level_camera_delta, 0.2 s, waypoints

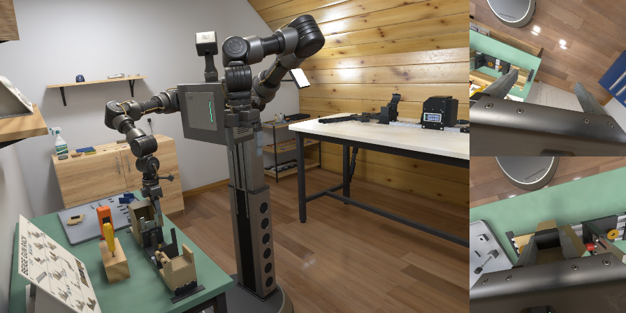R -386 562 1269, 1 100 1, 53 0 -85, 41. L 6 246 952, 0 100 0, 67 0 -74, 110. Base. Camera 1527, -2 27 96, 100 9 0

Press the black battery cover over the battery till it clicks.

R500497500501500499489 L500500500500500500500 B500500500
